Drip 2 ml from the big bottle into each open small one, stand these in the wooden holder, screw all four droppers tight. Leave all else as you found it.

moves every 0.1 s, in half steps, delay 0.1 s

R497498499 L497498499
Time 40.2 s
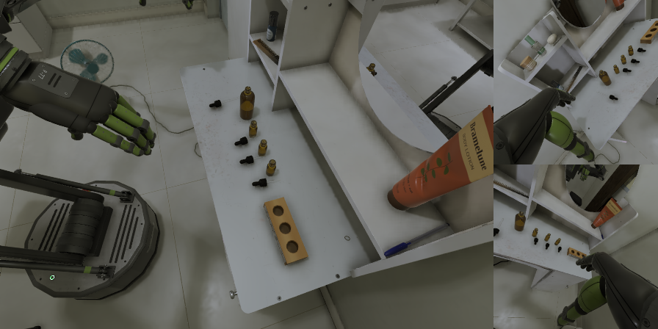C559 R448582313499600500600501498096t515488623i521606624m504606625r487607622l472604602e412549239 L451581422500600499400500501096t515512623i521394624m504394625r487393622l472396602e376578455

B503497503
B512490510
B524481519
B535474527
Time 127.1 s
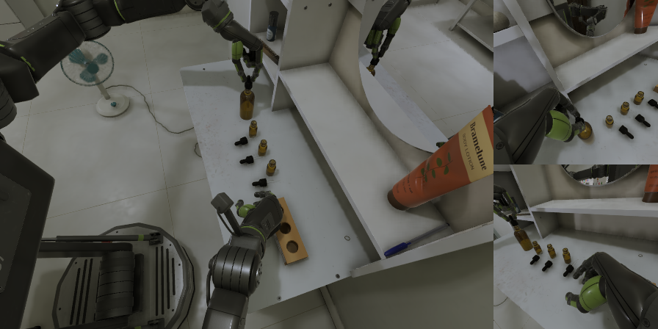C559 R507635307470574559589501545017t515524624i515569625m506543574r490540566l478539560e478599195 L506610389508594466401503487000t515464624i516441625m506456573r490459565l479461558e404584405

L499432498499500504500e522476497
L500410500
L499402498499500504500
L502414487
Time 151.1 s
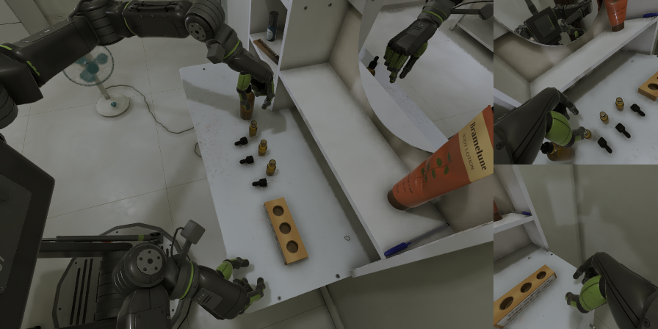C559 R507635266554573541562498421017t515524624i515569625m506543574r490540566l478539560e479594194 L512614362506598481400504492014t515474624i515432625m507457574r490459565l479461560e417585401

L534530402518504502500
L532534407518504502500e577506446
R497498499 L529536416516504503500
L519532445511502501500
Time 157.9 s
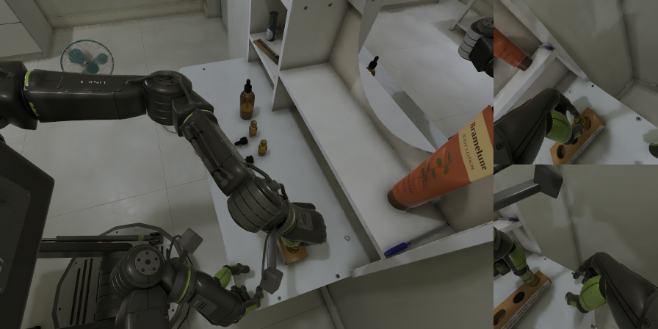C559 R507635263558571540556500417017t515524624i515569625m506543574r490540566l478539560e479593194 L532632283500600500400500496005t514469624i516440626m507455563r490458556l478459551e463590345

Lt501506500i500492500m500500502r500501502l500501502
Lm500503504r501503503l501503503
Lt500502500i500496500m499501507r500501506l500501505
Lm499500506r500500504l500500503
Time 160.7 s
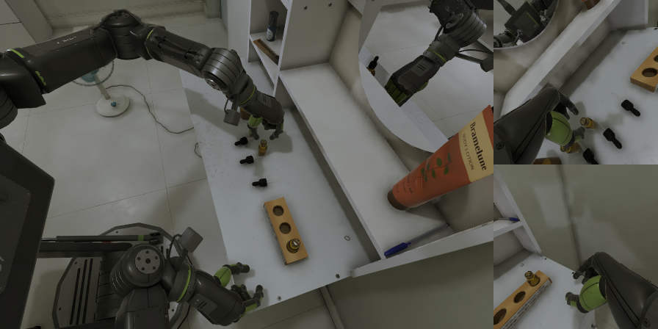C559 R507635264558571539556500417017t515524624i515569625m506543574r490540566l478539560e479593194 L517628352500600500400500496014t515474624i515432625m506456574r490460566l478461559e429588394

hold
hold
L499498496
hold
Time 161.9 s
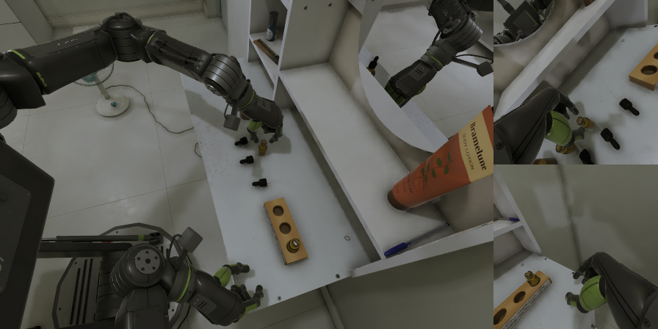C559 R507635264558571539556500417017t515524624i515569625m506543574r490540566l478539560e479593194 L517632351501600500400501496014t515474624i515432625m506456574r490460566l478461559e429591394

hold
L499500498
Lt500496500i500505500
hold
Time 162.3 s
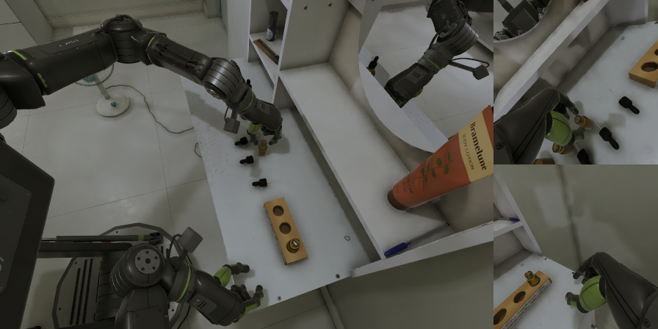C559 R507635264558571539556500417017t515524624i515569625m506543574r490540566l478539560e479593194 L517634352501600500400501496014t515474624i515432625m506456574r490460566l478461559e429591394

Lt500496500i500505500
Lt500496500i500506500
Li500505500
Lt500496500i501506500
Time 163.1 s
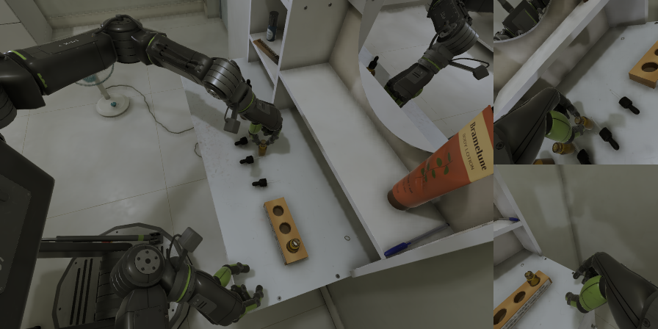C559 R507635264558571539556500417017t515524624i515569625m506543574r490540566l478539560e479593194 L517634352501600500400501496004t515468624i516442625m507456573r490460565l479461559e429591394

Lt501486496i502512496m500500497r500500497l501500497
Lt501487496m500500497r500500497
L497494499m500500497r500500497l500500498
L497480499i502513496m500500497r500500497l500500498
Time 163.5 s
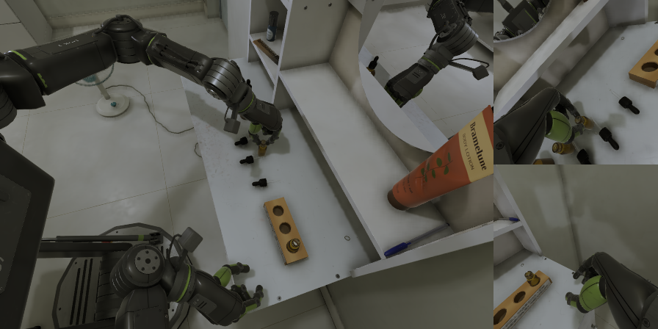C559 R507635264558571539556500417017t515524624i515569625m506543574r490540566l478539560e479593194 L517634352501600500400501496003t515467624i516442625m507456570r490460562l479461556e429591394

L499464496
L502452482501500497500m500500497r500499497l500499498
L504448463
L510456435m500500497l500499498e542482473
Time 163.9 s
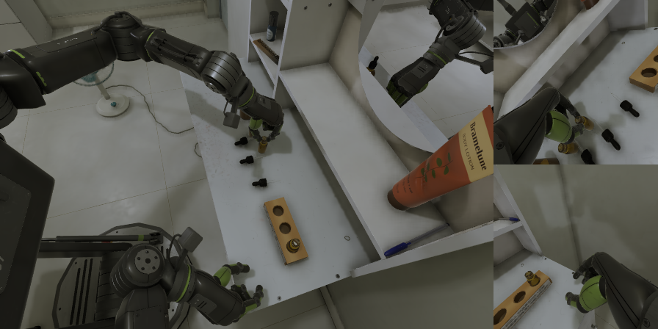C559 R507635264559571539556500417017t515524624i515569625m506543574r490540566l478539560e479593194 L518626349502600500400502496003t515467624i516442626m507456566r491460558l479460553e432588392

L515472415r499499499e557486457
L518486403e562492447
L517494401
L517498401500500500500t502488496m500499499r500498499l500499499
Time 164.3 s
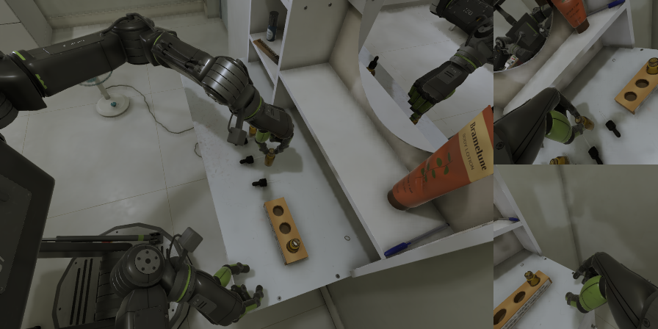C559 R507635263558571539556500417017t515524624i515569625m506543574r490540566l478539560e480593194 L521621330502600500400502496003t515467624i516442626m507456564r490459557l478459551e444586382

L517498401
L516500404
L516500404
L514504411e539496430
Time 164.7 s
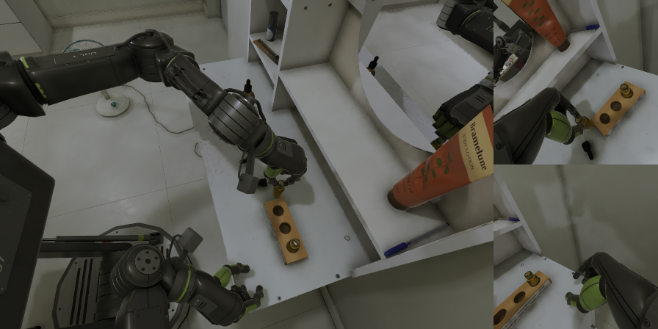C559 R507635263559571539556500417017t515524624i515569625m506543574r490540566l478539560e479593194 L525621309501600500400501496003t516467624i516442626m507455563r490457556l478458550e455587366

L512508422500500500500e531496437
L508512449e519504456
L504514473e509506476
L499508492
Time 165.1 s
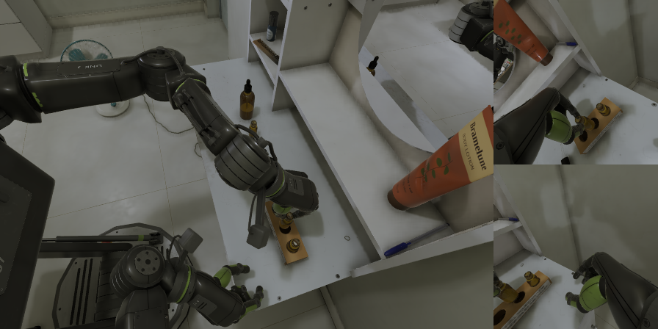C559 R507635263558571540556500417017t515524624i515569625m506543574r490540566l478539560e479593194 L528624295501600501400501496003t516467624i516442626m507455563r490457556l478458550e460586357

hold
hold
hold
hold
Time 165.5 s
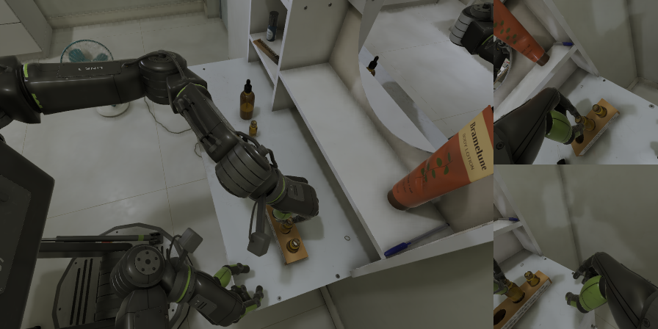C559 R507635263558571540556500417017t515524624i515569625m506543574r490540566l478539560e479593194 L528625294501600501400501496003t516467624i516442626m507455563r490457556l478458550e460587356

L499498504
hold
hold
hold
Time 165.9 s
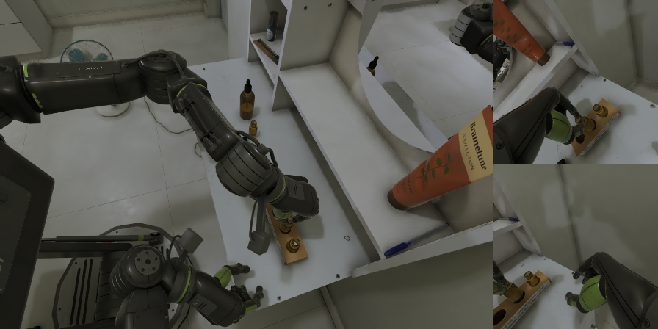C559 R507635263558571540556500417017t515524624i515569625m506543574r490540566l478539560e479593194 L528625294501600500400501496003t516467624i516442626m507455563r490457556l478458550e460587356

L498500501
L498504501
L499510503502500499500
L499514503
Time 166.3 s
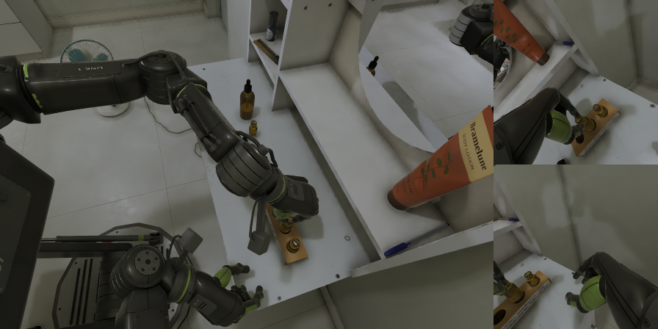C559 R507635263558571540556500417017t515524624i515569625m506543574r490540566l478539560e479593194 L528626294501600501400501496003t516467624i516442626m507455563r490457556l478458550e460588356

L498516501
L497518499
L498516501
L498512501
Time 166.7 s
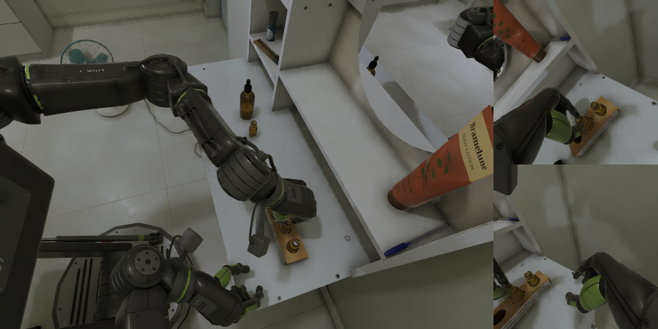C559 R507635263558571540556500417017t515524624i515569625m506543574r490540566l478539560e479593194 L529630294501600501400501496003t516467624i516442626m507455563r490457556l478458550e460590356

L498506501t500488496
hold
hold
Lt501491498i502510497
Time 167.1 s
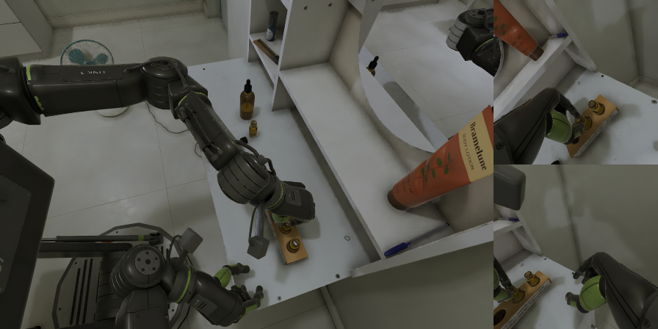C559 R507635263558571540556500417017t515524624i515569625m506543574r490540566l478539560e479593194 L529632294501600501400501496003t515467624i516442626m507455563r490457556l478458550e459590356

Lt500497499i500503499
Lt500501500i500499500
Lt500503500i499497500
Lt500505500i499495500
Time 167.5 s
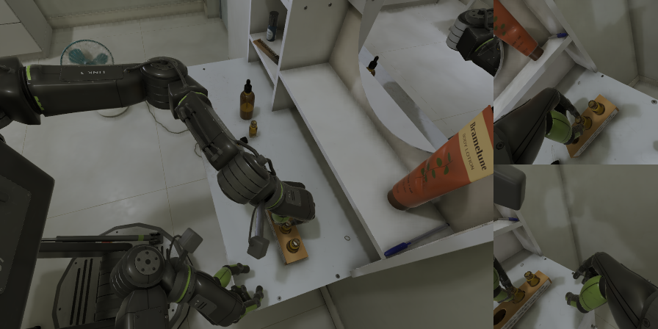C559 R507635263558571540556500417017t515524624i515569625m506543574r490540566l478539560e479593194 L529632294501600501400501496005t515468624i516440626m507455563r490457556l478458550e459590356

Lt500507500i499491499m500502503r500502504l500501503
Lt500504500i500493499m500501503r500501504
Lt500501500i500497500m500501507r500502507l501502506
Lm499500506r500500504l500501503
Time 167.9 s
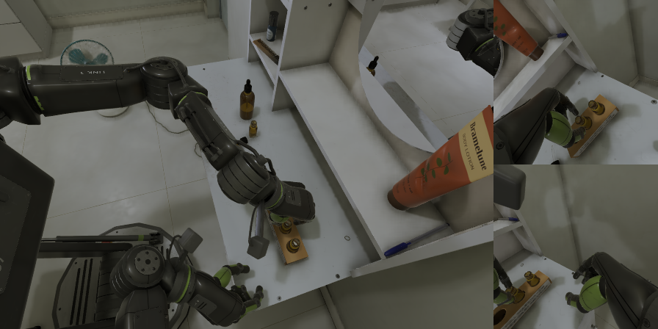C559 R507635263558571540556500417017t515524624i515569625m506543574r490540566l478539560e479593194 L529631294501600501400501496015t515475624i515432625m507456565r490458559l478459553e459590356

Lm499500506r500500503l501502503
L498496501m500500504r500500502l501501503
L498488501r500500502
L497476505m500500502r500500502
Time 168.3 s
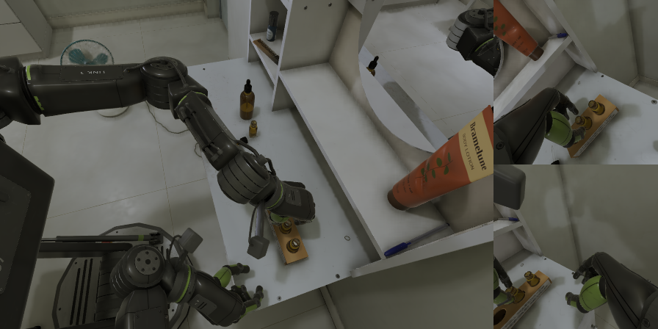C559 R507635263558571540556500417017t515524624i515569625m506543574r490540566l478539560e479593194 L529631294501600501400501496015t515474624i515432626m506457572r490459564l479462558e459590356

L493462523r500501501
L486458547r500501501
L479472575
L475488595e457494580
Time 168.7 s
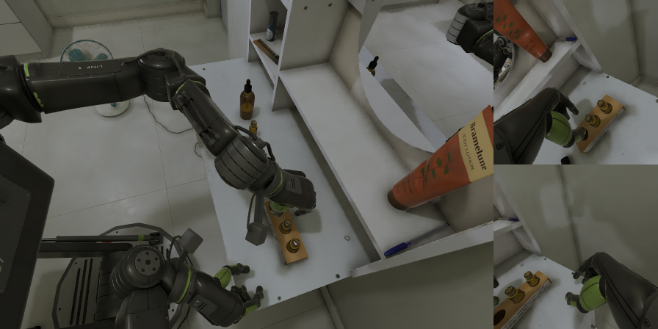C559 R507635263558571540556500417017t515524624i515569625m506543574r490540566l478539560e479593194 L527625299502600501400502496014t515474624i515432626m506457574r490460566l479461559e458588361

L474498604
L474498604499500503500l500500501
L473500602
L474498604
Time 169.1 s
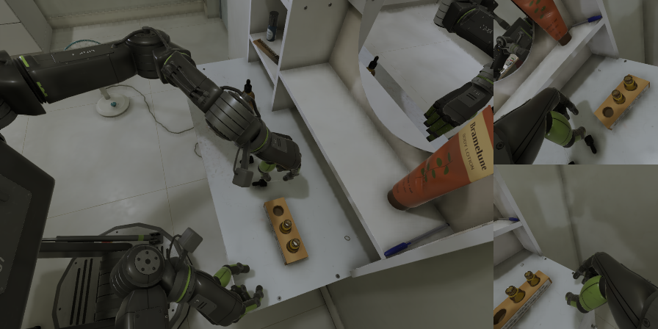C559 R507635263558571540556500417017t515524624i515569625m506543574r490540566l478539560e479593194 L521623324501600501400501496014t515474624i515432626m506457574r490460566l479461559e444588382

L474498604e435494562
L473498602e433492557
L473498602e431496551
L475500601498500501500e433496544
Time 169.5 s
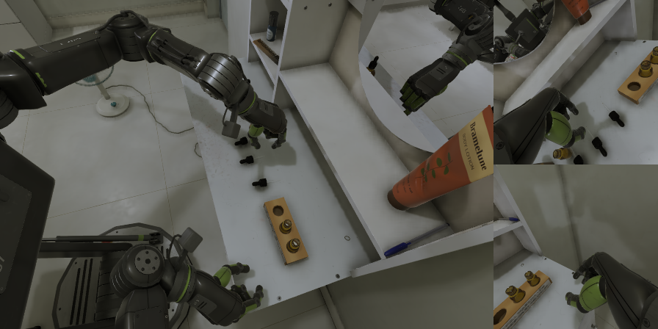C559 R507635264558571540556500417017t515524624i515569625m506543574r490540566l478539560e479593194 L516623347501600501400501496014t515474624i515432626m506457574r490460566l479461560e429587394

L476502597e438496536
L478506586e445494529
L484514554e467500515
L493518523
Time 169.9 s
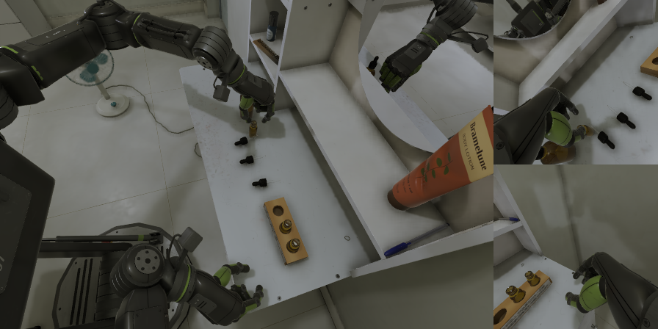C559 R507635264558571540556500417017t515524624i515569625m506543574r490540566l478539560e480593194 L511625365501600500400501496014t515474624i515432626m506457574r490460566l479461560e419586400

L498512507
hold
hold
hold
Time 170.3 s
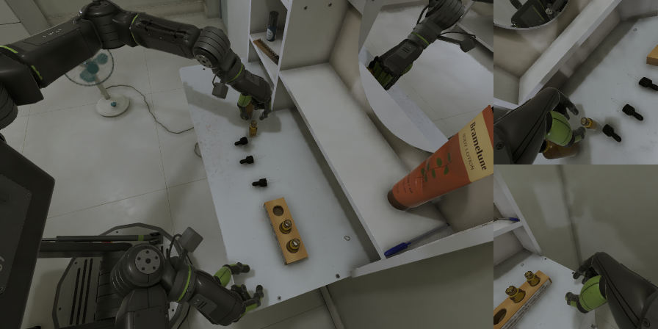C559 R507635264558571539556500417017t515524624i515569625m506543574r490540566l478539560e479593194 L511628369501600500400501496014t515474624i515432626m506457574r490460566l479461560e417587401

hold
L499498496
L498498494
hold
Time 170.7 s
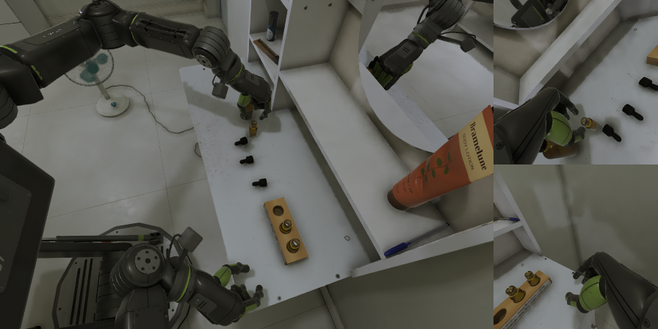C559 R507635264558571539556500417017t515524624i515569625m506543574r490540566l478539560e479593194 L511628369501600500400501496014t515474624i515432626m506457574r490460566l479461560e417587401

hold
hold
L499502498
L501510497
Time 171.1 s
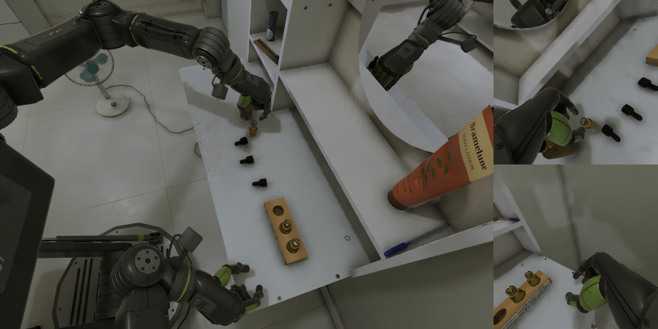C559 R507635264558571539556500417017t515524624i515569625m506543574r490540566l478539560e479593194 L510628368501600500400501496014t515474624i515432626m506457574r490460566l479461560e417587401

L499518496
L499522496
L499518498502500499500
L499512498
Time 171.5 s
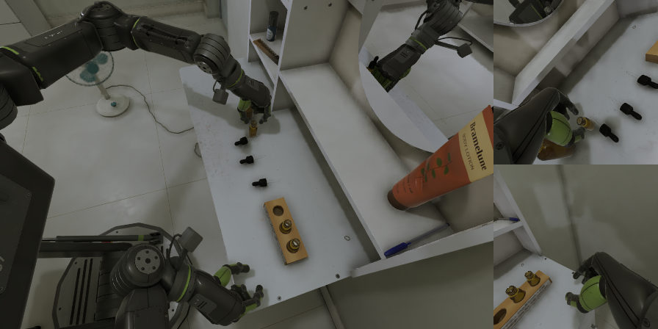C559 R507635264558571539556500417017t515524624i515569625m506543574r490540566l478539560e479593194 L511632368500600500400500496014t515474624i515432626m506457574r490460566l479461560e417588400

hold
hold
Lt500496500i500506500
hold
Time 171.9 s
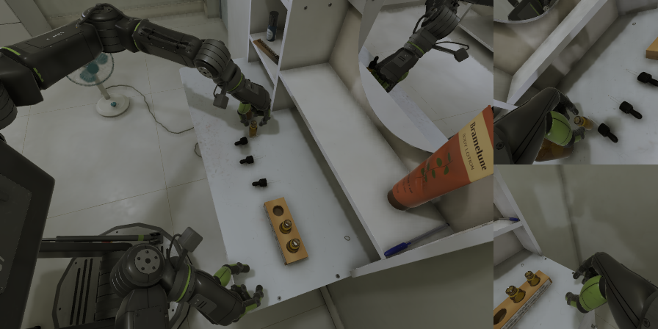C559 R507635264558571539556500417017t515524624i515569625m506543574r490540566l478539560e479593194 L511634368501600501400501496014t515474624i515432626m506457574r490460566l479461560e417589400

Lt500496500i501507499
Lt500496500i501507499
Li501505500
Lt500501500i499500500
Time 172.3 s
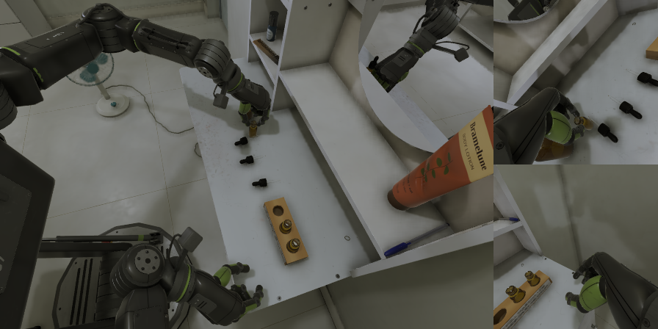C559 R507635264558571539556500417017t515524624i515569625m506543574r490540566l478539560e479593194 L511633368501600501400501496006t515470624i516440625m506457574r490460566l479461560e417589400

Lt500495498i500504498m500500499r500500499l500499499
Lt501489497i501510496m500500497r500500497l501500497
Lt501486496i502512496l501500497
Lm500500497r500500497l501500497
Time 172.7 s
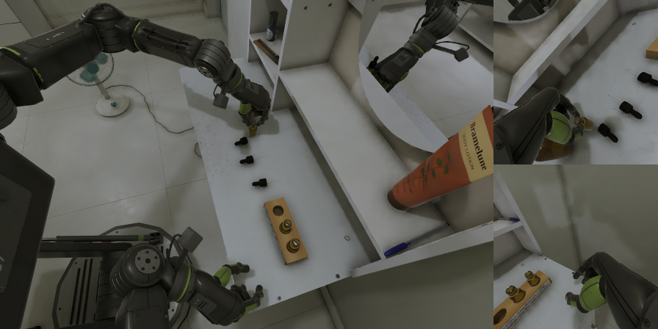C559 R507635264558571539556500417017t515524624i515569625m506543574r490540566l478539560e479593194 L511633368501600501400501496004t515468624i516441625m506457572r490460564l479461558e417589400

L499496498i502512496m500500497r500500497l501500497
L499480498m500500497r500500497
L500462494m500500497r500500497l500500498
L502450476t501487496m500500497r500500497l500500498
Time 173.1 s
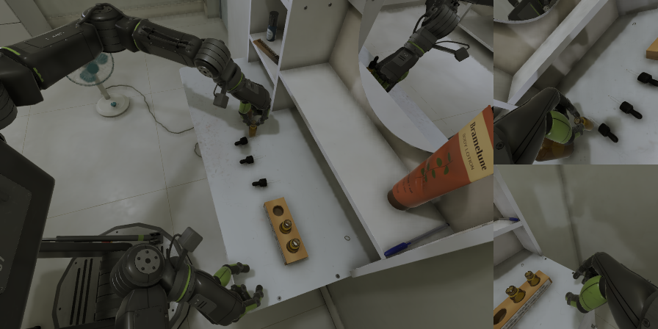C559 R507635264558571539556500417017t515524624i515569625m506543574r490540566l478539560e479593194 L511631368501600501400501496003t515468624i516442625m506456569r490460560l480461555e418588400

L507446453
L515456427m500500497r500499498l500499498
L520472404
L523488393e568498458
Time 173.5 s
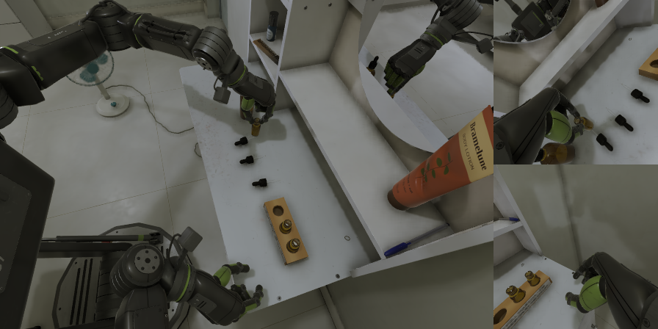C559 R507635264559571539556500417017t515524624i515569625m506543574r490540566l478539560e479593194 L513622356501600500400501496003t515468624i516442625m506456565r491460558l479460552e427586395

L523496393m500499498r499499499l500499499e570496451
L521498394
L521500394
L522500396r500498499l500499500
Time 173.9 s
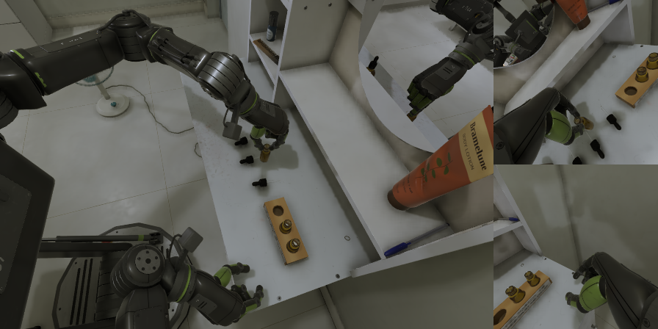C559 R507635264559571539556500417017t515524624i515569625m506543574r490540566l478539560e479593194 L519621333500600501400501496004t515468624i516442625m507455563r490459557l479459551e442586384

L522500396
L520502402e553496431
L518508416
L510512442
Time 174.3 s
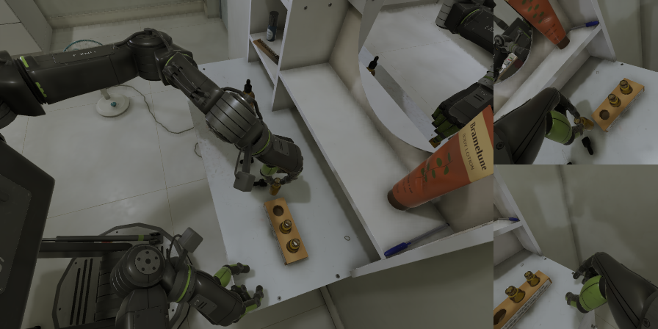C559 R507635263558571539556500417017t515524624i515569625m506543574r490540566l478539560e479593194 L524622311500600501400500496004t515468624i516442625m507455563r490457556l478458551e454586369

L504514469
L501508489
hold
hold
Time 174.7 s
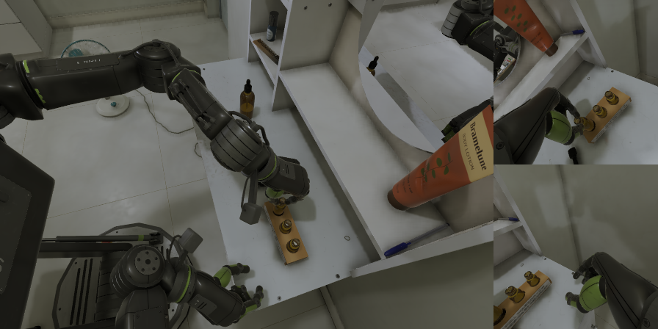C559 R507635263558571540556500417017t515524624i515569625m506543574r490540566l478539560e479593194 L525625304500600501400500496004t515468624i516442625m507455563r490457556l478458551e456587365

hold
hold
L499498503
hold
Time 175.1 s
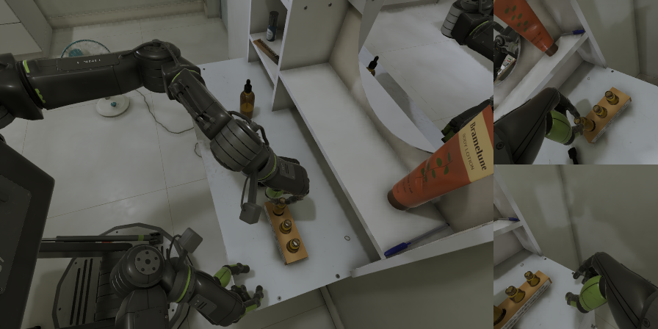C559 R507635263558571540556500417017t515524624i515569625m506543574r490540566l478539560e479593194 L525625304501600501400501496004t515468624i516442625m507455563r490457556l478458551e456588365

hold
L496498501
hold
L498498501
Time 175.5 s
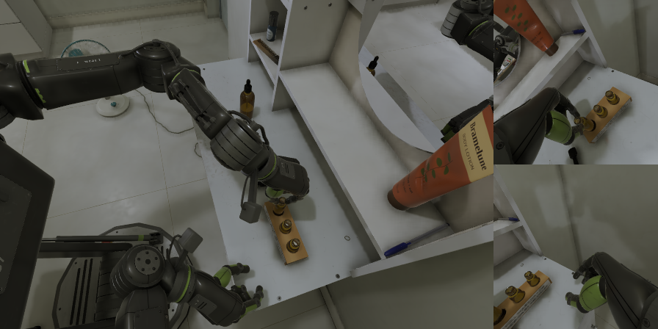C559 R507635263558571540556500417017t515524624i515569625m506543574r490540566l478539560e479593194 L525625305501600501400501496004t515468624i516442625m507455563r490457556l478458551e455588366

L500500500
L499502498501500497500
L499506498503500497500
L500512500
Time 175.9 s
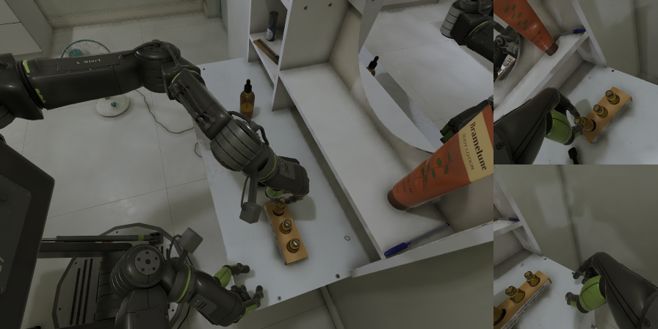C559 R507635263558571540556500417017t515524624i515569625m506543574r490540566l478539560e479593194 L525625305501600501400501496004t515468624i516442625m507455563r490457556l478458551e456588366

L500516500
L498520501
L498518501
L498514501
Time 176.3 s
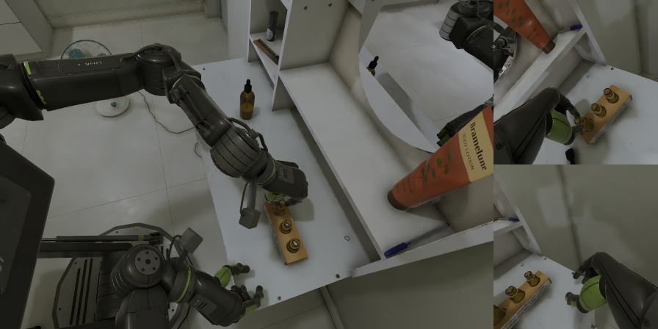C559 R507635263558571540556500417017t515524624i515569625m506543574r490540566l478539560e479593194 L526630305502600502400502496004t515468624i516442625m507455563r490457556l478458551e455590365

L498508501
hold
hold
L498500501t501491498i502510497
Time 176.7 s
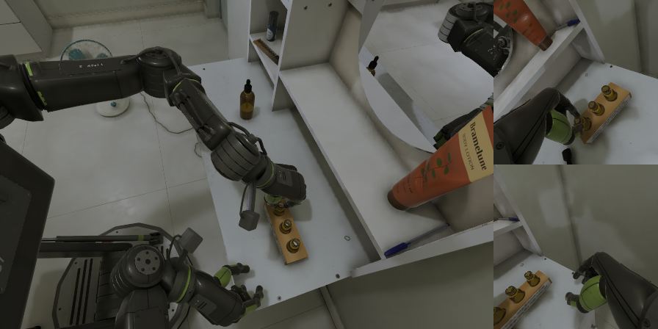C559 R507635263558571540556500417017t515524624i515569625m506543574r490540566l478539560e479593194 L526632305502600502400502496004t515468624i516442625m507455563r490457556l478458551e455591365

Lt500497499i500503499
Lt500501500i500499500
Lt500503500i499497500
Lt500505500i499495500
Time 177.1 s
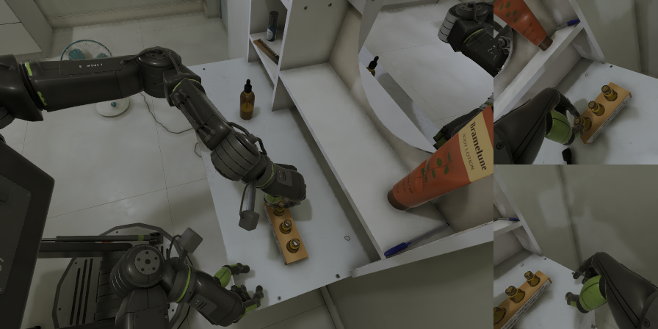C559 R507635263558571540556500417017t515524624i515569625m506543574r490540566l478539560e479593194 L526632305502600502400502496006t515469624i516440625m507455563r490457556l478458551e455591365

Lt500506500i499492500m500502503r500502504l500502504
Lt500503500i500494500m500503505r500501504l500501503
Lm500501507r500502507l501502506
hold
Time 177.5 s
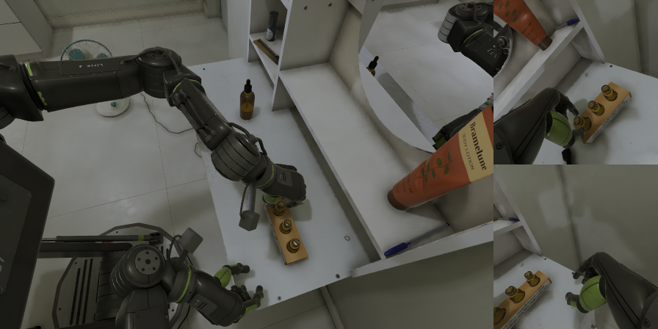C559 R507635263558571540556500417017t515524624i515569625m506543574r490540566l478539560e479593194 L526632305502600502400502496014t515474624i515433625m507458567r490459560l478460554e455591365

Lm500500503r500501505l501501504
L498496501m500500502r500500502
L498490501m500500502r500500502
L498478501502500499500m500500502l500500501
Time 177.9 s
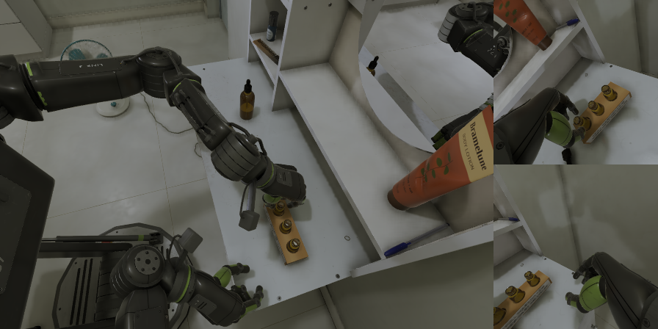C559 R507635263558571540556500417017t515524624i515569625m506543574r490540566l478539560e479593194 L526632305502600502400502496014t515474624i515432625m507458571r490460565l479461559e455591365

L495462504505508496500m500499502
L489454506508518493500t500503500i499497500
L482470515516530486500e484480533
L477490520521542482500i500498500e476486542
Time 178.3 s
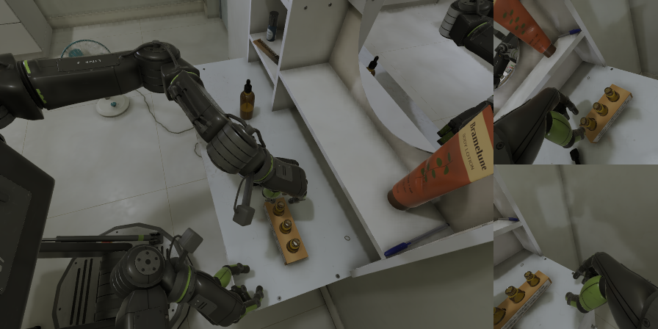C559 R507635263558571540556500417017t515524624i515569625m506543574r490540566l478539560e479593194 L524624306506600507400506506017t515476624i515430625m507457574r490460566l479461560e454587369

L476500523523548482500e468494549
L475502521523548482500
L475502521525546481500
L474502524525546481500
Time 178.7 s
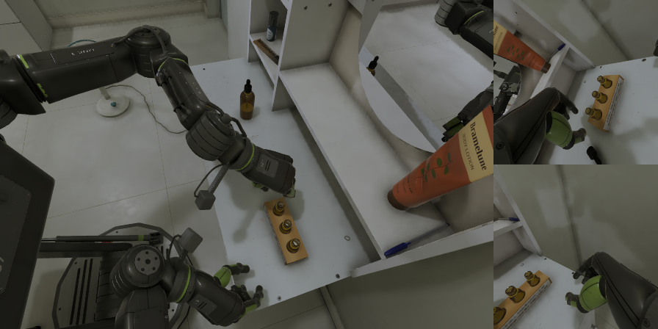C559 R507635263558571540556500417017t515524624i515569625m506543574r490540566l478539560e479593194 L520624311525595519410515542019t515477624i515429625m507457574r490460566l479461560e446586379

L474502524525548481500
L474502524523548482500
L477502525523548482500
L477502525523546482500e456480538
